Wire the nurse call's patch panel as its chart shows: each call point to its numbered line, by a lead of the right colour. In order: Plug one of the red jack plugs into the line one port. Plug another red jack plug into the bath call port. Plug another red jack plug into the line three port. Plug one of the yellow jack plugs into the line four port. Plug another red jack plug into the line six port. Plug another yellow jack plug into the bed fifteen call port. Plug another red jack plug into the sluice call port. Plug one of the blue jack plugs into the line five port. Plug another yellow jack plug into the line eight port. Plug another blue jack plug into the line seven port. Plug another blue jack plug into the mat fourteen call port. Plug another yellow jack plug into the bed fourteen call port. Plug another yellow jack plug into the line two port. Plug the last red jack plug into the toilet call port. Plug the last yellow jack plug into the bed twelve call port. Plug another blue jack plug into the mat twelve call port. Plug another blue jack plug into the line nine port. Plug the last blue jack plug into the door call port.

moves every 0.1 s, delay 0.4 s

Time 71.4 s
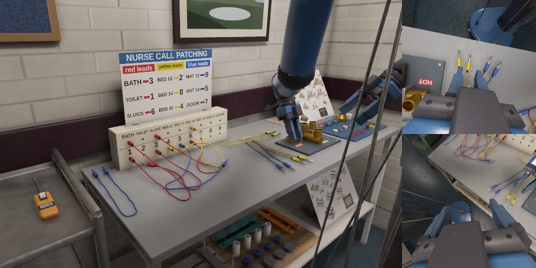C521 R606560451432573503505500600094e667538375 L590600508525591468421500439029e563528450

R500508500e500512501 L500508500e499513499
hold
hold
hold
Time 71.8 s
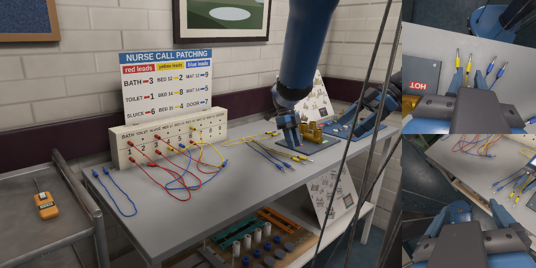C521 R606570451432573503505500600094e667546374 L590610508525591468421500439029e563536451

hold
L500504499
L501508497
L502513496500501500500
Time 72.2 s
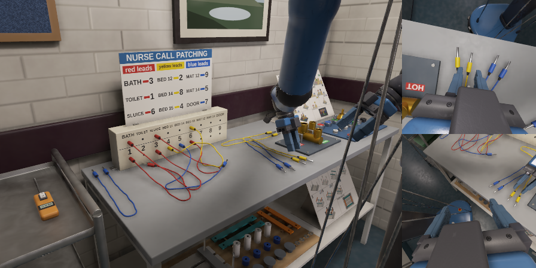C521 R606572451432573503505500600094e667550375 L590611508525591468421500438029e563540450

L503516496500502500500
L503515497
L502513497
L500509498
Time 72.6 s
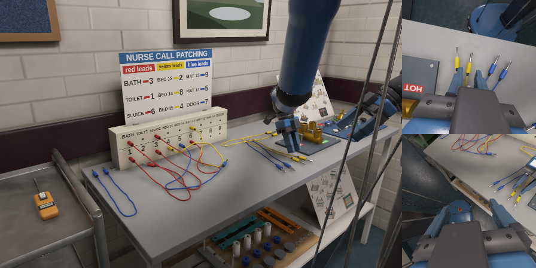C521 R606572451432573503505500600094e667550375 L590613508525591468421500438029e563540450

L500505500500500499471
hold
hold
hold
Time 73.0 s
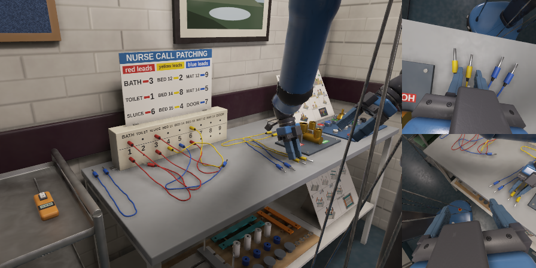C521 R606572451432573503505500600094e667550375 L591620506524591467420500440029e564539451

hold
hold
L500499500
L500493500
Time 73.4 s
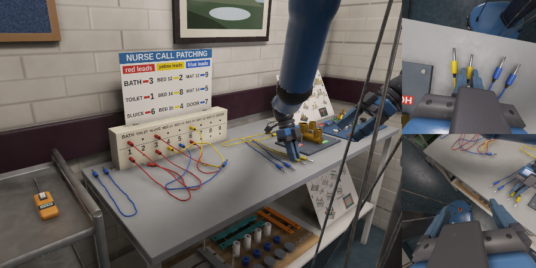C521 R606572451432573503505500600094e667550375 L591621506525591467420500440013e564538452

L498485500500499500500
R500500499 L491476502500495500500
L483470506500489500500
L475473510500478500500
L469479513499467500500
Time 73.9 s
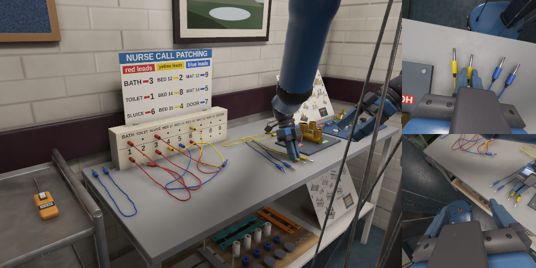C521 R606572451432573503505500600094e667550375 L591620506525591467420500440013e564539452

L468486515499460500500
L470491514500458500500
L472493514500458500500
L472493514500457500500
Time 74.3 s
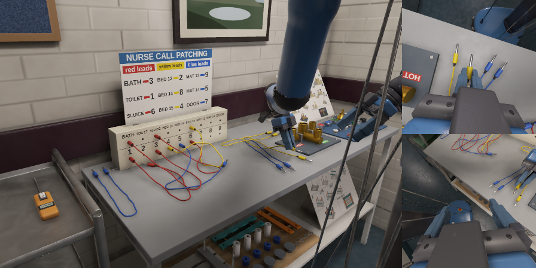C521 R606572451432573503505500600094e667549375 L584609509530591473433501426013e559542446

L471493514500457501500
L470493513500457501500
L469493514500457500500
L468494513500457500500
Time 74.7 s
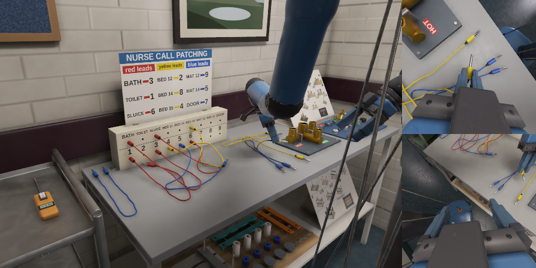C521 R606572451432573503505500600094e667550375 L571604515541591495489500401013e553545438

L468494513500457500500
L468494512500457500500
L467493512500458501500
L467493510500457501500
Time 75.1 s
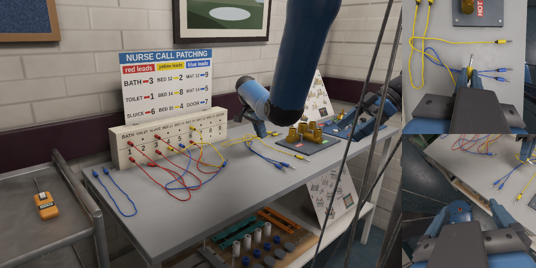C521 R606572451432573503505500600094e667550375 L558601521535591521553500415013e551548430

L466495510500457500500
L466498509500457500500
L467503509500460500500
L470510508500463500500
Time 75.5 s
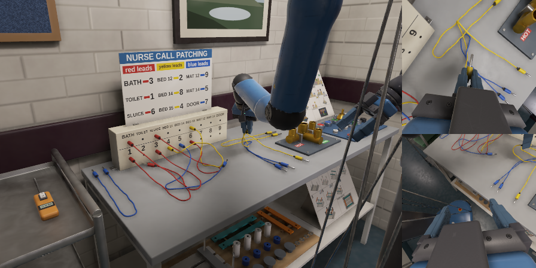C521 R606572451432573503505500600094e667550375 L543598527515591538593500464013e551549427

L478523506500469500500
L486532506500476501500
L487531511500486501500
L486524516500494500500
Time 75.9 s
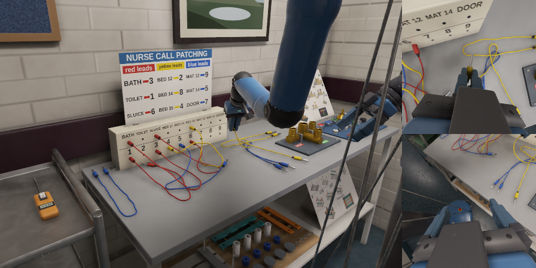C521 R606572451432573503505500600094e667550375 L528597531489591539596499527013e551548430

L488514515500498499500
L491506511
L495501505500500500500
L499499501
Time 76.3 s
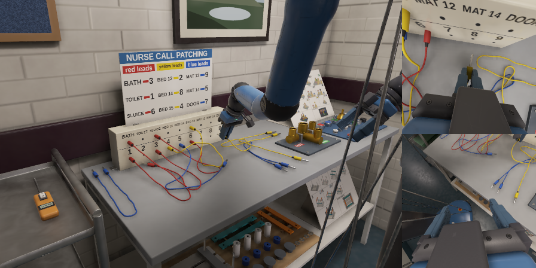C521 R606572451432573503505500600094e667550375 L520609535475591533580500560013e550545438

hold
hold
L499500502
L498500505499500500500
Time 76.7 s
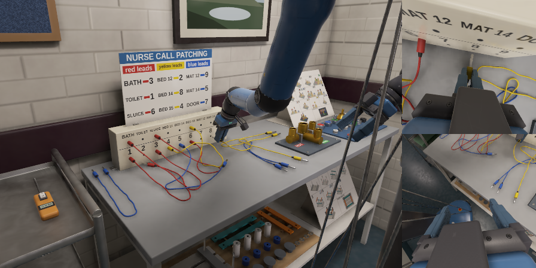C521 R606572451432573503505500600094e667549375 L516613540475591532579500562013e547542445

L497500506
L496499506
L494499507
L493499507
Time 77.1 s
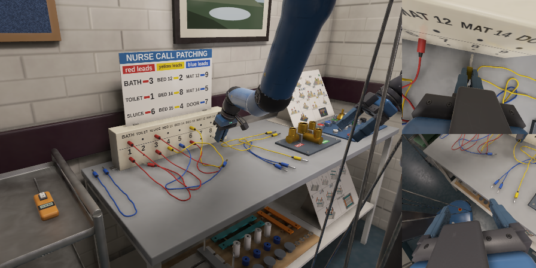C521 R606572451432573503505500600094e667550375 L516613540475591532579500562013e547542445

L492500510
L492500511
L491500512
L491500513
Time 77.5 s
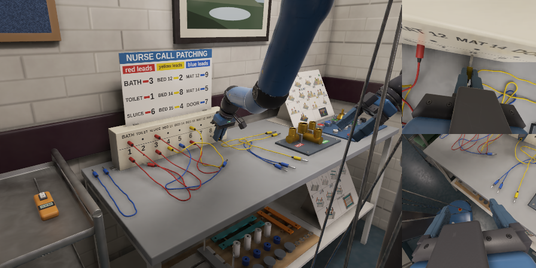C521 R606572451432573503505500600094e667549375 L514613543475592531579500562013e546540449

L490500514
L491500513
hold
hold
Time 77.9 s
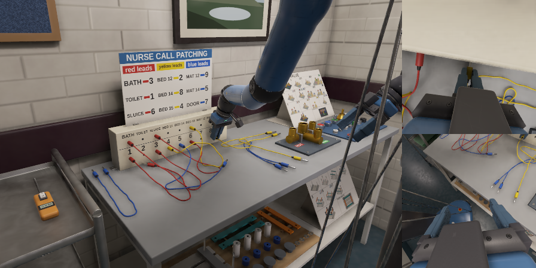C521 R606572451432573504505500600094e667549375 L511613546475592531579500562013e544537454

hold
hold
L498500504
L501500500502500501514
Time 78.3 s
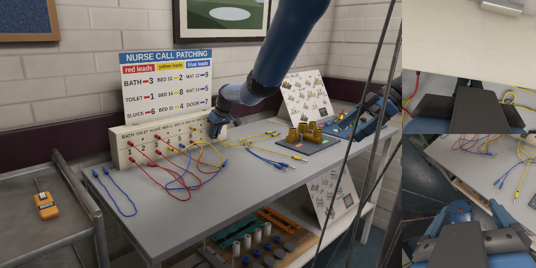C521 R606572450432573504505500600094e667549375 L510613548476592530579501562013e543534458

L502500499
hold
hold
L501498498
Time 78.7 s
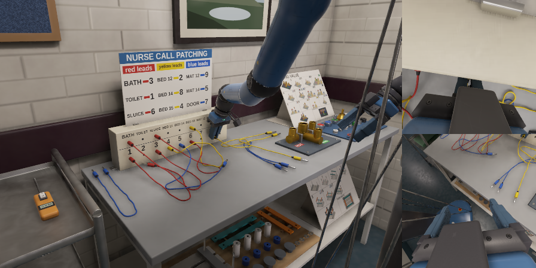C521 R606572451432573503505500600094e667550375 L510613548476592530579500562013e543535457

L504494495
L506489492
L508477490500503500500
L510466489500507500503
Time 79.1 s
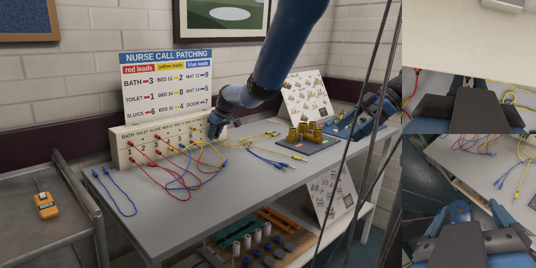C521 R606572451432573503505500600094e667550375 L510613548475592531579500562027e543536455

L511462490500516500500
L512465491500526500500
L518475488500535500500
L525487484500541500500
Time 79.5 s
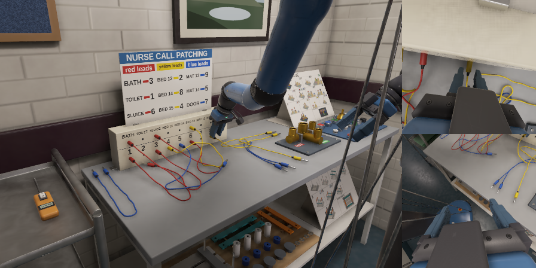C521 R606572451432573503505500600094e667550375 L512607545476592532580500560027e545540449

L527496482500544500500
L527500481500545500500
L527502480500545499500
L526503479500544499500
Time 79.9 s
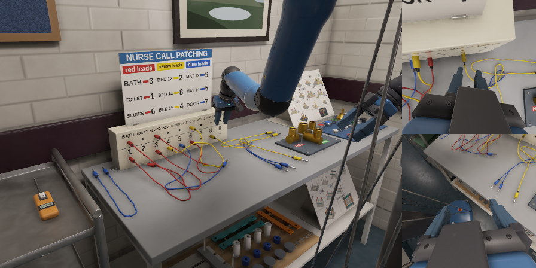C521 R606572451432573503505500600094e667549375 L519593540488591539596500528030e546544440

L526504478499544500500
L525504478499544500500
L525504478500544499500
L524504477500545499500
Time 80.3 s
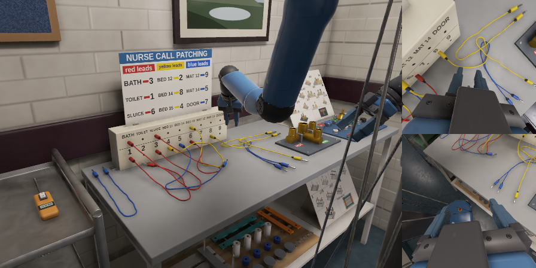C521 R606572451432573503505500600094e667550375 L531592532515591538592500462030e547546434

L524504476500545500500
L523503476500544500500
L521503476499544500500
L521504476500544500500
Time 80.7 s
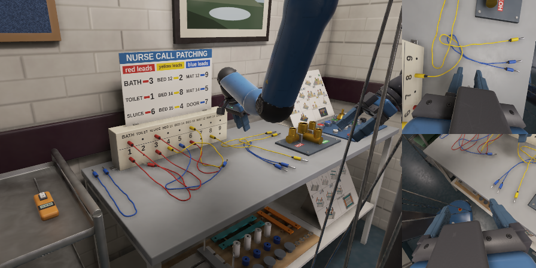C521 R606572451432573503505500600094e667550375 L542594522535592520549500413030e546546435

L521505476501543500500
L522506475503542500500
L524510473503537501500
L525516473502531501500
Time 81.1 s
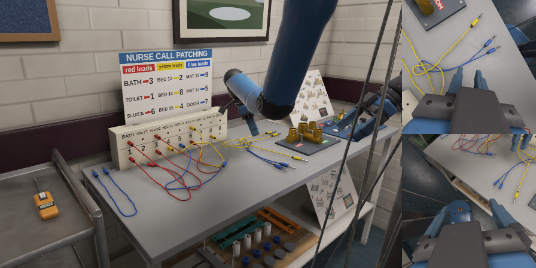C521 R606572451432573503505500600094e667549375 L552596511540592493483500401030e548545438

L521523479498520500500
L515527486495510500500
L507523494497504500500
L502516499
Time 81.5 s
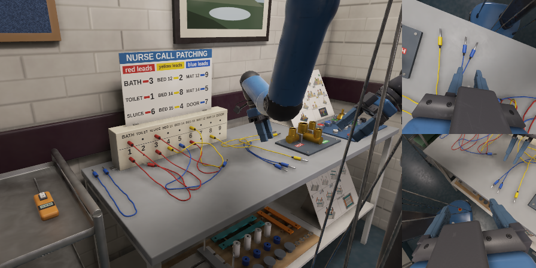C521 R606572451432573503505500600094e667550375 L562599500528593474428502430030e553546436

L500508500
hold
hold
hold
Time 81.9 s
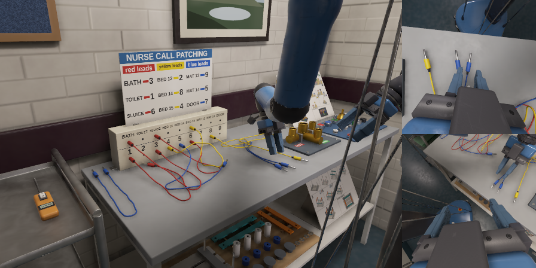C521 R606572451432573503505500600094e667550375 L569609493521591465415499447030e556547434

L501505498499500499497
L502510496
L502514495500499500500
L502516495
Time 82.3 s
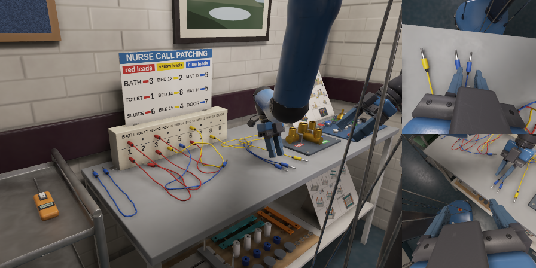C521 R606572451432573503505500600094e667549375 L569611493521591466416500446030e556547434

L501514496
L501511497
L501508499
L501505500
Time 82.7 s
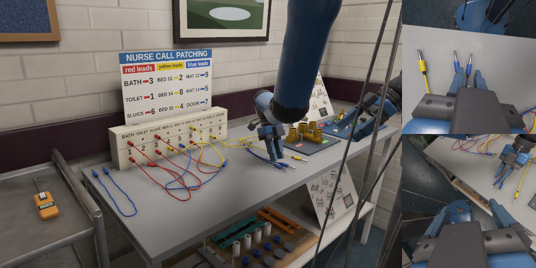C521 R606572451432573503505500600094e667549375 L569615492522591465416500446027e556547434

hold
hold
L501500500500500500473
hold
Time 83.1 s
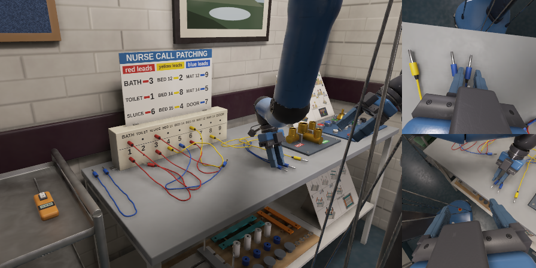C521 R606572451432573503505500600094e667549375 L570621491522591465416500446027e556547434

hold
hold
hold
hold
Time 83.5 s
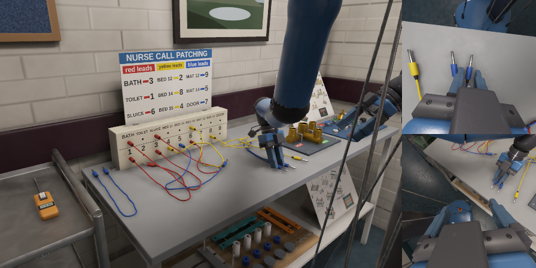C521 R606572451432573503505500600094e667549375 L570621491522591465416500446027e556547434

L499499500
L499496500
L500492500
L500489500
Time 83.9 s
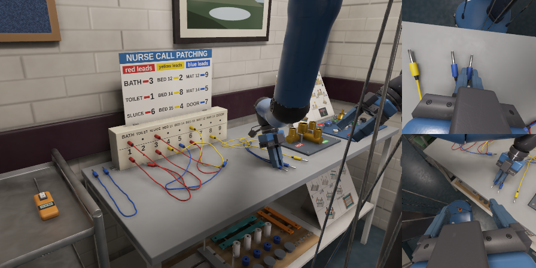C521 R606572451432573503505500600094e667549375 L570621491522591465416500446012e556547434

L500488499
L500492499
hold
hold
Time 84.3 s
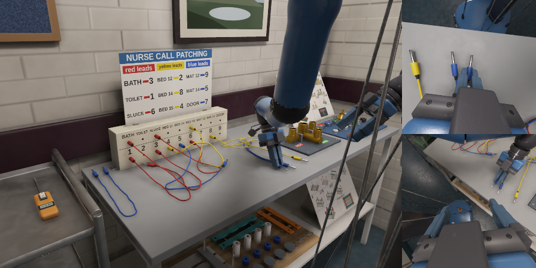C521 R606572451432573503505500600094e667550375 L570620491522591465416500446012e556547434

hold
hold
L500492501
L498484501500499500500
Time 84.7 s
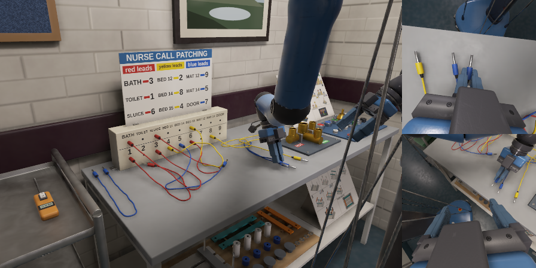C521 R606572451432573503505500600094e667550375 L570616491522591465416500446012e556547433

L492478504500494500500
L484474509500488500500
L477477514500477500500
L473483517500467500500
L474489518499461500500
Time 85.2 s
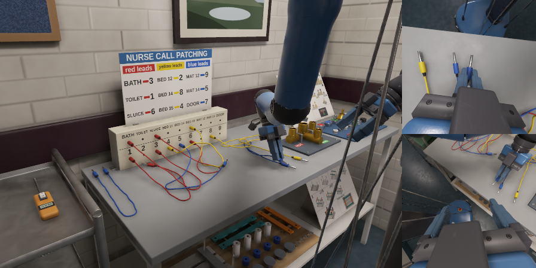C521 R606572451432573503505500600094e667549375 L570613491522591465416500445012e556547432

L476493517499458500500
L477494516500457500500
L477494516500457501500
L476495517500457501500
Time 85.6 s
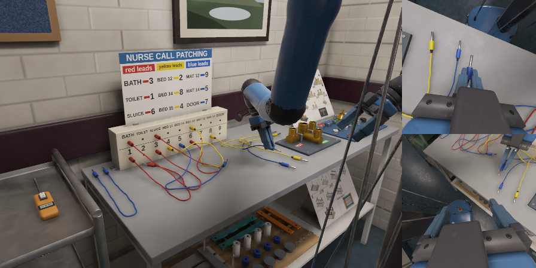C521 R606572451432573503505500600094e667550375 L560603497533591475439500421012e552547432

L475496517500458500500
L474495517500457500500
L473495516500457501500
L473495515500457501500
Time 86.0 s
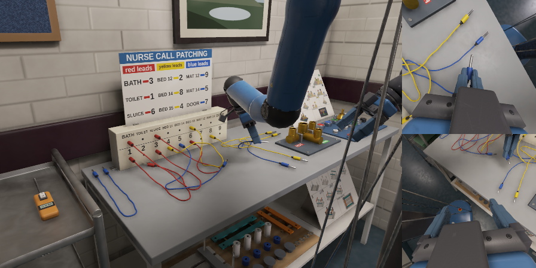C521 R606572451432573503505500600094e667550375 L550600504541591499500499400013e549548428

L473495515500457501500
L472495514500457501500
L471495514500457500500
L471498513500457500500
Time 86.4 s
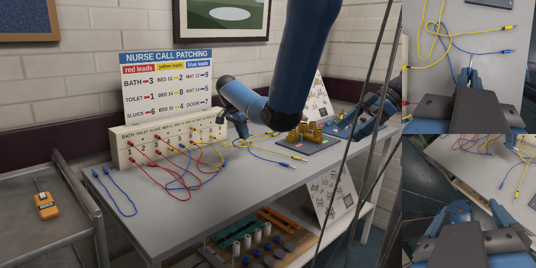C521 R606572451432573503505500600094e667550375 L538598512533591524561499421013e549549423

L471501513500457501500
L472506511500458501500
L474513510500460500500
L481524507500466500500
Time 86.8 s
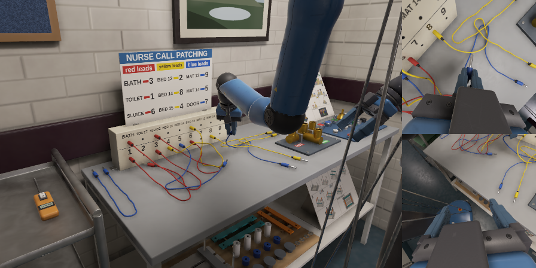C521 R606572451432573503505500600094e667550375 L526596518511591539597499475013e550550422

L488532506500473500500
L488530511500483500500
L486522516500492500500
L488513515
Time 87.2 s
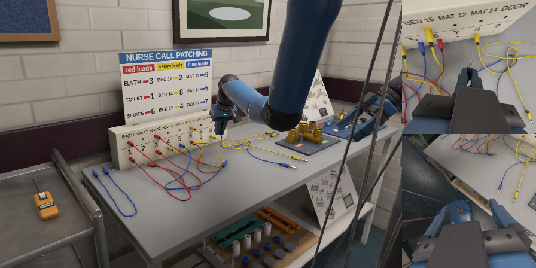C521 R606572451432573503505500600094e667550375 L513599523485592538593500537013e549549426

L491506511
hold
L499500501
hold
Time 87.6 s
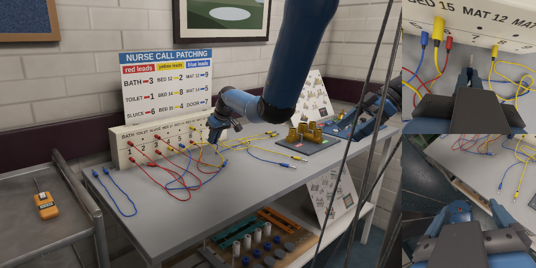C521 R606572451432573503505500600094e667549375 L507612528475592532579500561013e546546434

hold
L499498502
L497497504
L495498505
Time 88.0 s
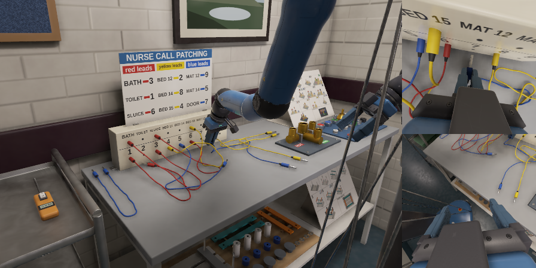C521 R606572451432573503505500600094e667549375 L505613531475592532579500562013e545545438

L495500506
L495500507
L494499508
L493499509
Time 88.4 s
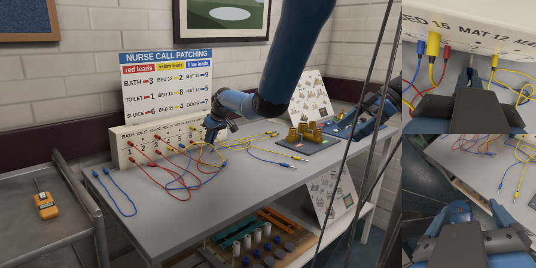C521 R606572451432573503505500600094e667549375 L504613532475591532579500561013e544544439

L492499511
L491499512500500501500
L491499512
L490499514
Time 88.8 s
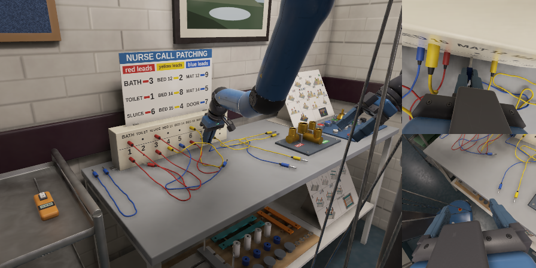C521 R606572451432573503505500600094e667550375 L502613535475592532579500562013e543543443

L489499515
L490499513
hold
hold
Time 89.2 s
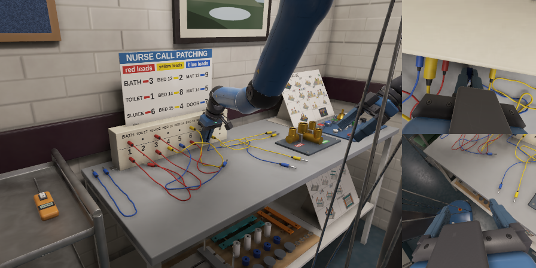C521 R606572450432573504505500600094e667549375 L500613538476592530579501562013e541540448

L498498503
L500498499502500501514
L501498499
L501498499
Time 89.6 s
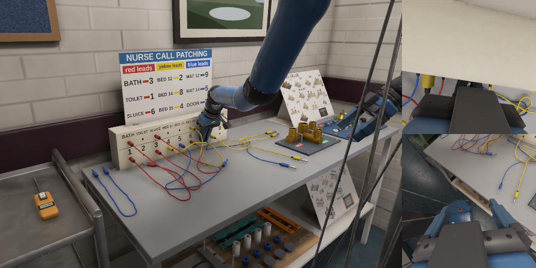C521 R606572451432573504505500600094e667549375 L498613540476592530579501562013e539538450

hold
L501498498
L503496496
L506491493
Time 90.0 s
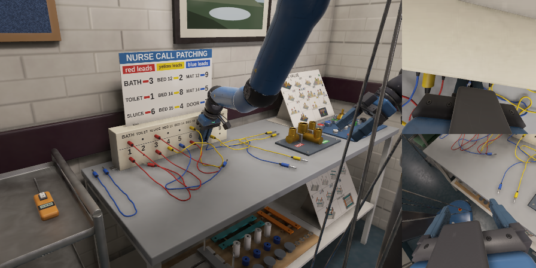C521 R605572452432573503505500600094e667550375 L498613540476592531579500562021e540539449

L508478490500501500500
L509466488500503500503
L508462489499508499500
L507465489498514499500
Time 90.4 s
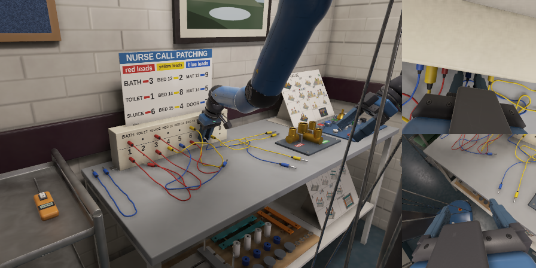C521 R606572451432573503505500600094e667549375 L499612539475592531579500562027e541540447

L509475479496521498500
L512487466495527498500
L516497457495532498500
L518504451494534498500
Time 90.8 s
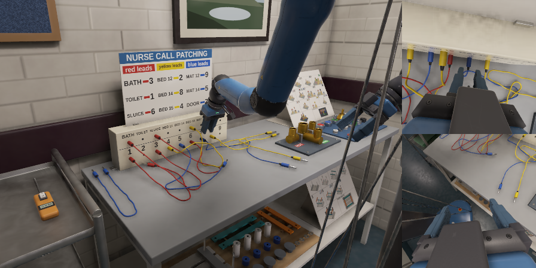C521 R606572451432573503505500600094e667550375 L503599534477592532582500557028e544544440

L518508449494535499500
L518512450494534500500
L516519457495527501500
L512526466496519501500
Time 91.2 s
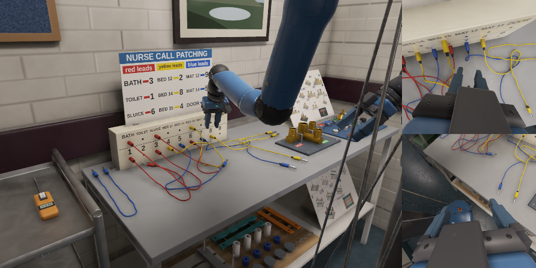C521 R606572451432573503505500600094e667550375 L508592521492594532598501521030e545548429

L508531478497511500500
L504532488499505500500
L501525494
L500515497
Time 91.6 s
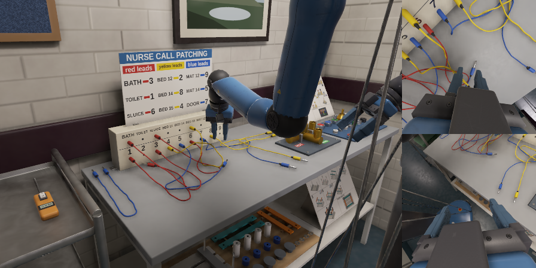C521 R606572451432573503505500600094e667550375 L516597500506597525597501474030e551551416

L500507500
hold
hold
hold
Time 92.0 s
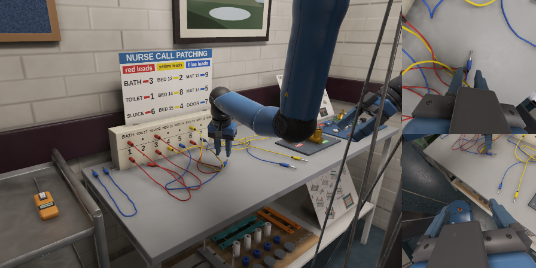C521 R606572451432573503505500600094e667550375 L518610493508597522593500464030e553551411

L506500498
L513502497
L520503496500499499500
L522505495
